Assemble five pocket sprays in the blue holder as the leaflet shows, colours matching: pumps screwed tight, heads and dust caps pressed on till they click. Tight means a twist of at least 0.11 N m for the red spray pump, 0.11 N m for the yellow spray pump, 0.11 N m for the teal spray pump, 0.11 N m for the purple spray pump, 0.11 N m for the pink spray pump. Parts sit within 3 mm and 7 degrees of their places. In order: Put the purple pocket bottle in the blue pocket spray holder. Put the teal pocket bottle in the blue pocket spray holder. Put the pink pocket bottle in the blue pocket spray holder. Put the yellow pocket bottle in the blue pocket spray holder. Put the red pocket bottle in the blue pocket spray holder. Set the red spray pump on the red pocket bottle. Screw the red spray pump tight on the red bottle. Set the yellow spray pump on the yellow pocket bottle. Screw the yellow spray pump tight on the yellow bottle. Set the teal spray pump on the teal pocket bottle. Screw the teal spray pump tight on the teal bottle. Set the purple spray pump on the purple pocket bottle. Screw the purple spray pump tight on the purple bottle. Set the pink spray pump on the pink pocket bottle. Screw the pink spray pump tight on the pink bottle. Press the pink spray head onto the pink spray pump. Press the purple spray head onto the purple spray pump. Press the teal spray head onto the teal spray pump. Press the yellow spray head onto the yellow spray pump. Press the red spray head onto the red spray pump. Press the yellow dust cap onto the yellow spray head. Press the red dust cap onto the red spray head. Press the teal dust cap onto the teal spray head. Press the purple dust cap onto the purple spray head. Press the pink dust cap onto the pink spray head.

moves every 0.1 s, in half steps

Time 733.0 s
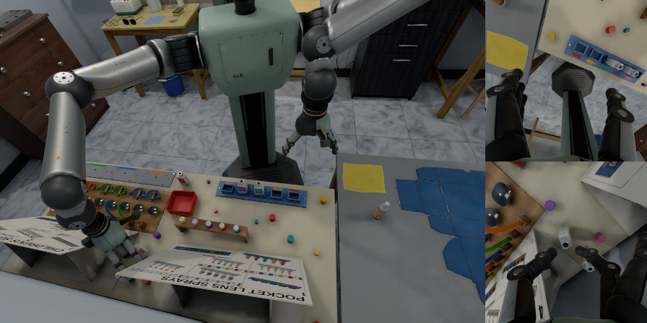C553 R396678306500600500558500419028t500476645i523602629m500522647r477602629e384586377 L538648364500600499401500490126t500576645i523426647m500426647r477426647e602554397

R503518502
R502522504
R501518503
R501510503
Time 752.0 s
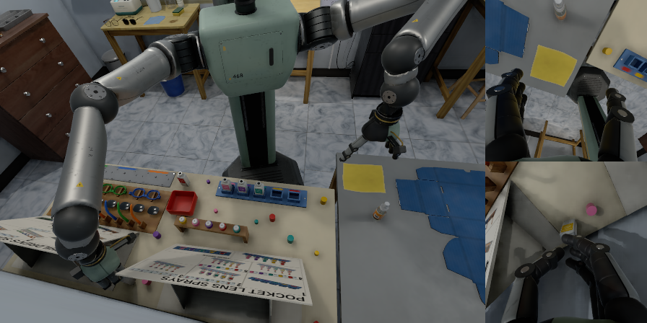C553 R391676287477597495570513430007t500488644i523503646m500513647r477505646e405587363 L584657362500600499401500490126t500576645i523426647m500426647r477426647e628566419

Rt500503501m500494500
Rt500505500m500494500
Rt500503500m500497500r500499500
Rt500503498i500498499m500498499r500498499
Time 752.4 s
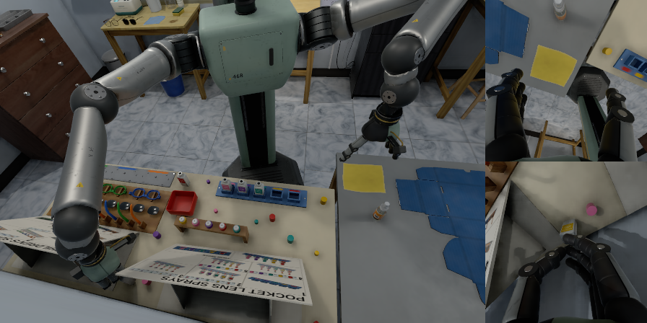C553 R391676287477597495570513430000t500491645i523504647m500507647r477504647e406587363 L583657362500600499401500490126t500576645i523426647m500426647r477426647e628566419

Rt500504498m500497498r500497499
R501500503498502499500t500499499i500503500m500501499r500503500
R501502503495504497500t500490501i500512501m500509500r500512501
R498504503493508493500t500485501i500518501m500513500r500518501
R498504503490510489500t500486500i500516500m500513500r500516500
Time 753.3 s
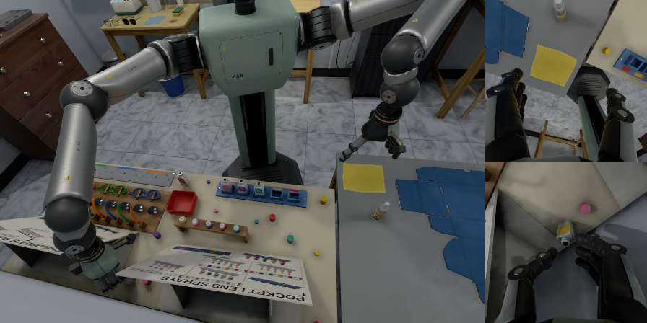C553 R391678287485598489564501423027t500477645i523522647m500522647r477522647e396588367 L583657362500600499401500490126t500576645i523426647m500426647r477426647e628566419

hold
hold
R501508503
R501518503
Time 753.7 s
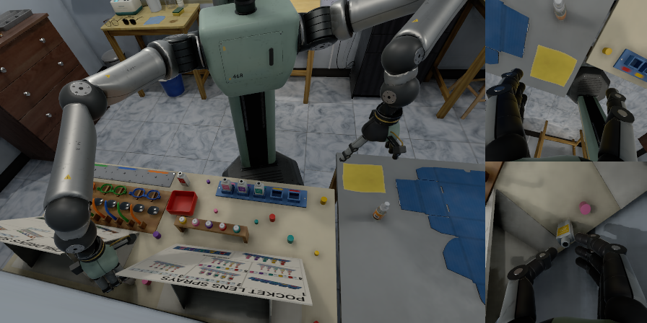C553 R391679287485598488564501423028t500477645i523522647m500522647r477522647e396588367 L583657362500600499401500490126t500576645i523426647m500426647r477426647e628566419

R501522503
R501518503
R501512503
R501506503
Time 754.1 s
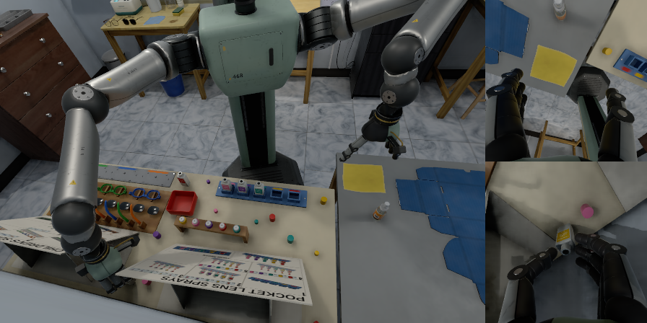C553 R391683287485598488564501423028t500477645i523522647m500522647r477522647e396591367 L583657362500600499401500490126t500576645i523426647m500426647r477426647e628566419

hold
hold
Rt500502500i500498500m500498500r500498500
Rt500505500i500495500m500495500r500495500
Rt500505500i500495500
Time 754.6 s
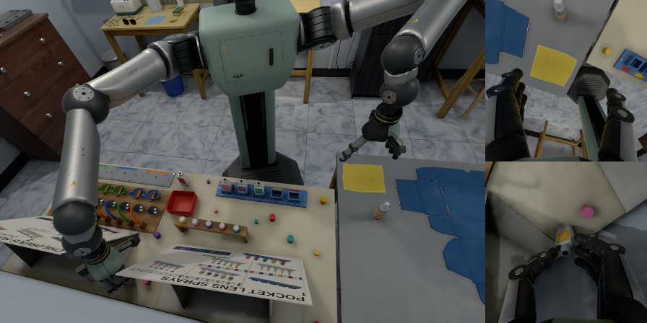C553 R391684287485598488564501423023t500479645i523519647m500519647r477520647e396591367 L583657362500600499401500490126t500576645i523426647m500426647r477426647e628566419

Rt500505500i500495500m500495500r500495500
Rt500505500i500495500m500495500r500495500
Rt500505500i500495500m500495500r500495500
Rt500501500i500495500m500495500r500495500
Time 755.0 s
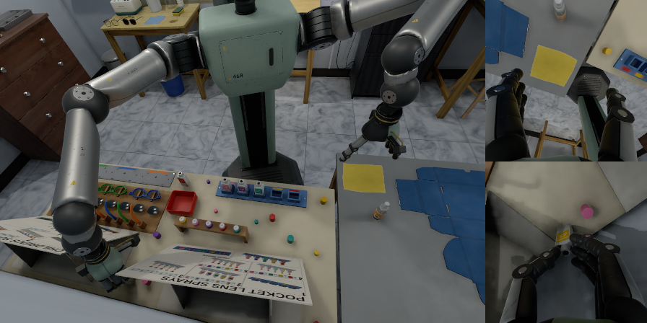C553 R391684287485598488564501423016t500483645i523514647m500516647r477515647e396591367 L583657362500600499401500490126t500576645i523426647m500426647r477426647e628566419

Ri500495500m500494500r500495500
Rt500500499i500495500m500493499r500495500
Ri500495500m500493499r500495500
Ri500494500m500492499r500495500
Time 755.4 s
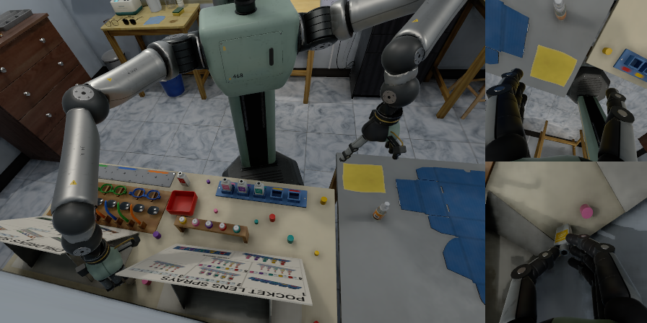C553 R391683287485598488564500423015t500480646i523508647m500513648r477508647e396591367 L584657362500600499401500490126t500576645i523426647m500426647r477426647e628566419

Rr500495500
Rm500492499
Rm500496498r500499499
Rt500507498i500498499m500494498r500499499
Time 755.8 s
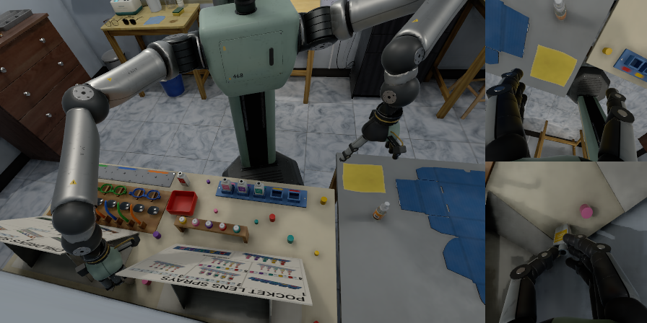C553 R391683287485598488564500423013t500480646i523504647m500511648r477505646e396591367 L584657362500600499401500490126t500576645i523426647m500426647r477426647e628566419

Rt500511496i500496498m500493497r500497498
Rt500512496
R501490503i500497498m500493497r500497499
R501480503t500509497m500491497
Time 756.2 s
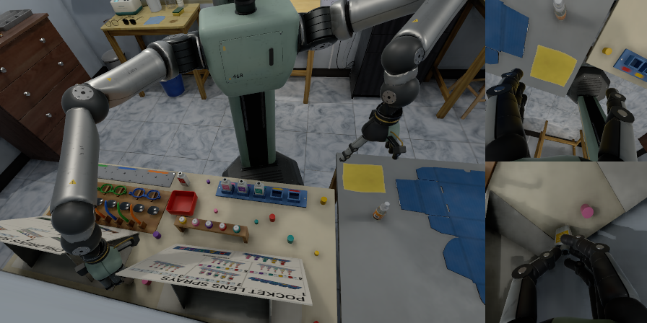C553 R391682287485598488564501423011t500484644i523501645m500512648r477502645e396590367 L583657362500600499401500490126t500576645i523426647m500426647r477426647e628566419

R499470502m500489496
R501466503i500499500
R501472503
R501482503
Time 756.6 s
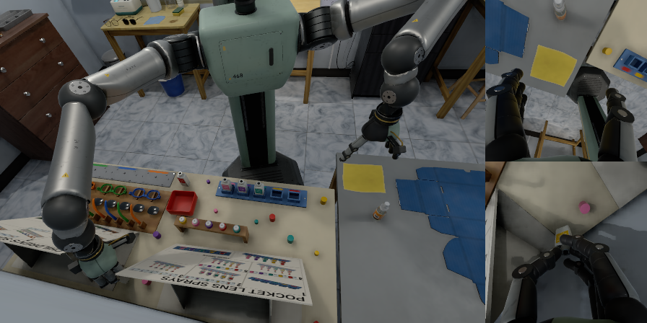C553 R391677287485598488564501423011t500484644i523500644m500512648r477501645e396588368 L583657362500600499401500490126t500576645i523426647m500426647r477426647e628566419

hold
hold
hold
hold
R511486509
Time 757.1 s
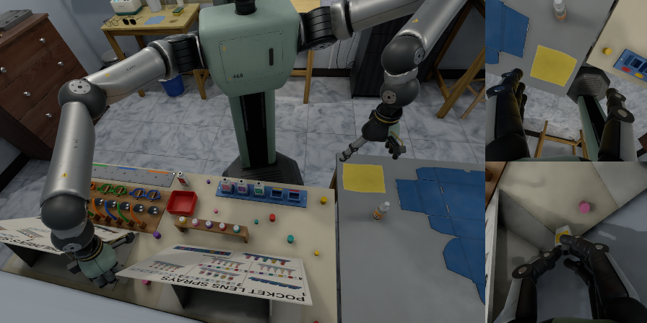C553 R391676287485598488564501423011t500484644i523499644m500512648r477501645e396587368 L583657362500600499401500490126t500576645i523426647m500426647r477426647e628566419

R522474518
R543460534498496499500
R561454550t500507498m500488495r500499500e477466526
R572450559501494498500e479466527
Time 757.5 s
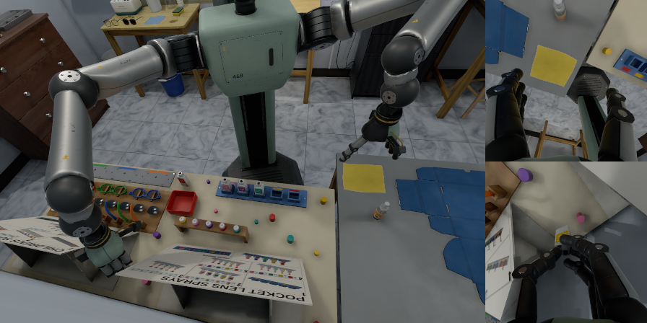C553 R400669294485598487565500424011t500484644i523499644m500512648r477501645e391582372 L583657362500600499401500490126t500576645i523426647m500426647r477426647e628566419

R575454561501494498500e489462521
R581458562501492498500e495460520
R583460564501492498500e504454517
R582464565501492498500e509454515
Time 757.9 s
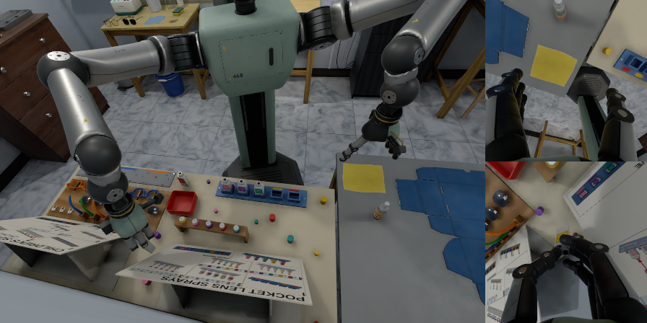C553 R416660307487598486569499428011t500484645i523499644m500512648r477500645e388573378 L583657362500600499401500490126t500576645i523426647m500426647r477426647e628566419

R585464565502492497500e513460510
R585466565502492497500e518458509
R584468562501490498500e522460507
R586472563501490498500e527466503
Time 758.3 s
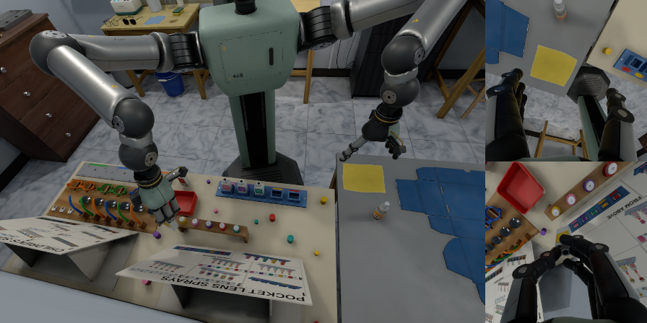C553 R434653320489598485574498433011t500484645i523499644m500512648r477500645e391564381 L583657362500600499401500490126t500576645i523426647m500426647r477426647e628566419

R587474564502490497500e533458504
R587476564502490497500e539458501
R588478562502490497500e538468496
R588482560502490497500e540478489
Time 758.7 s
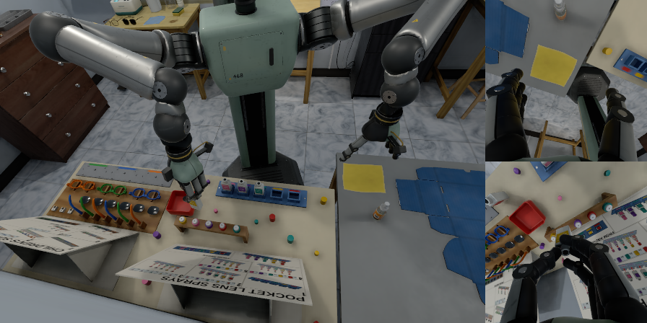C553 R453648334491599485578498438011t500484645i523499644m500512648r477500645e399555381 L584657362500600499401500490126t500576645i523426647m500426647r477426647e628566419

R591484559500490496500e546478486
R591490559499492497500e553480483
R591494559501492498500e561484482
R594500557502490497500e569488480
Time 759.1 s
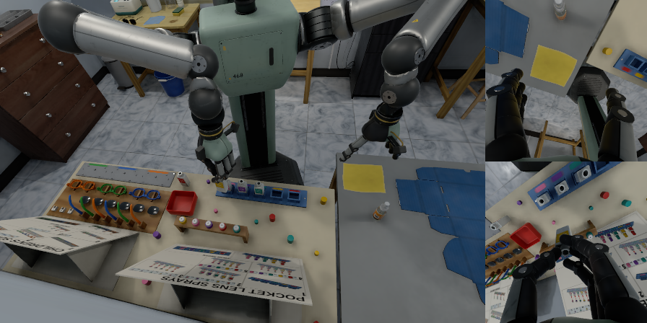C553 R473646346494599485582496443011t500484645i523499644m500512648r477500645e410551378 L584657362500600499401500490126t500576645i523426647m500426647r477426647e628566419

R596508553502490497500e576492477
R594518547501492498500e581500473
R592528541501494498500e586508471
R590542530499494497500m500487495e590518469
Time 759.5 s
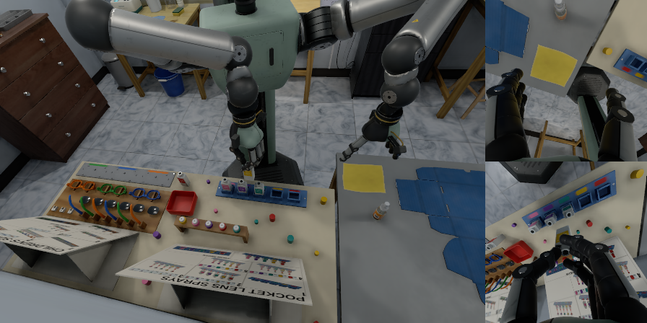C553 R494650357496599485586496449011t500484645i523499644m500512648r477500645e429550373 L584657362500600499401500490126t500576645i523426647m500426647r477426647e628566419

R583556519500494496500e587530470
R568570505e575546467
R555580492501496498500e564564462
R534574483
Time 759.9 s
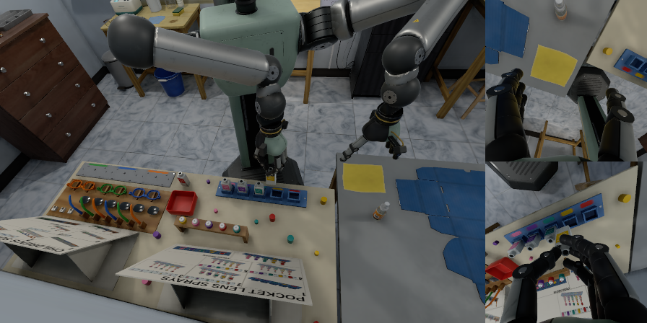C553 R510665358497599486587496452011t500484645i523499644m500512648r477500645e446559366 L584657362500600499401500490126t500576645i523426647m500426647r477426647e628566419

R519560481
R507540485
R503522492
R499510497498500499500
